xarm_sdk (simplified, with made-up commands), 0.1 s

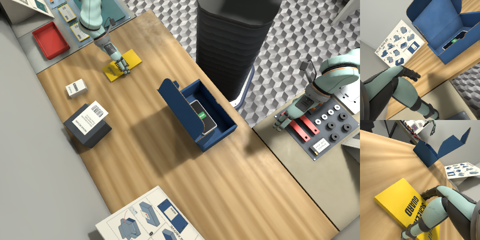R 433 -370 11, 1 2 -100, 49 87 2, 81, tips 13 -6 104, 18 88 105, 4 88 105. L 463 298 132, 0 -1 -100, -94 35 0, 80, tips 13 7 104, 18 -86 105, 4 -86 105. Base. Camera 809 114 841, -27 -17 -95, -40 92 -5
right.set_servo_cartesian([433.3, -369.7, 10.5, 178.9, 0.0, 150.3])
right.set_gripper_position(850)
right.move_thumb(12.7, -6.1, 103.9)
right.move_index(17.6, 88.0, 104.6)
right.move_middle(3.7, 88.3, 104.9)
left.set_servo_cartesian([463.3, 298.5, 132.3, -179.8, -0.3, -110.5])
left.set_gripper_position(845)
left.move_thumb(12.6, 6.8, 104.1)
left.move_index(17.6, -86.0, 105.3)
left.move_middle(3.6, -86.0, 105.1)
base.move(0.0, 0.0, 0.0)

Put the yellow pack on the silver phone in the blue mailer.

right.set_servo_cartesian([433.2, -369.9, 9.5, 179.1, -0.1, 150.3])
right.set_gripper_position(700)
right.move_thumb(12.7, -5.7, 104.8)
right.move_index(17.4, 88.1, 104.7)
right.move_middle(3.7, 82.3, 104.9)
left.set_servo_cartesian([463.5, 298.4, 132.3, -179.8, -0.3, -110.5])
left.set_gripper_position(850)
left.move_thumb(12.6, 7.4, 104.3)
left.move_index(17.6, -86.0, 105.5)
left.move_middle(3.6, -86.1, 105.1)
base.move(-0.1, -0.2, 0.0)
